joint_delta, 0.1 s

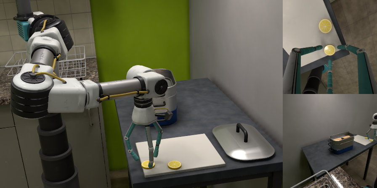R joints 106 120 -118 124 -105 82 -8, 213 -479 879, 0 0 -100, -96 -26 0, 61, tips 0 -37 199, 32 18 199, -32 19 199. Torso joints 399. Base. Camera -254 -1407 1527, 41 83 -37, 88 -47 -7

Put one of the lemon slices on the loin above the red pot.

R501497499499500499502501t500501500i500500500m500500500 B500500500
